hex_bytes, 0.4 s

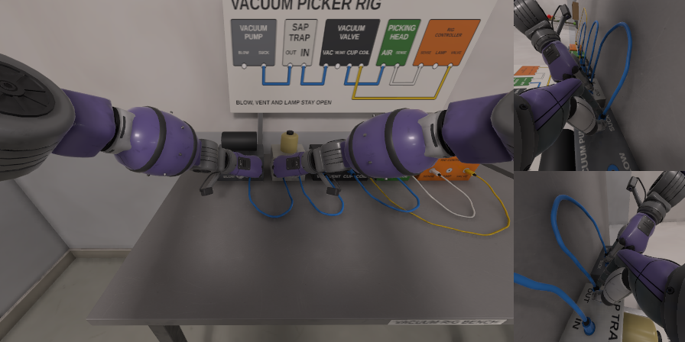R 86 330 529, 0 64 76, -100 0 0, 1, tips 14 34 125, 16 56 125, 7 45 62, -11 44 56. L -22 331 529, 0 65 76, -100 0 0, 1, tips 15 -35 124, 17 -58 125, 6 -45 62, -10 -44 56. Base. Head 0 31. Camera 380, 0 51 86, 100 0 0

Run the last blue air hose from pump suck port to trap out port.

7D67F3821800800800FFF81588979E82977F7AC8008008008008008007E0809811800800800FF78037707B381C88C7A7800800800800800800800800800800800
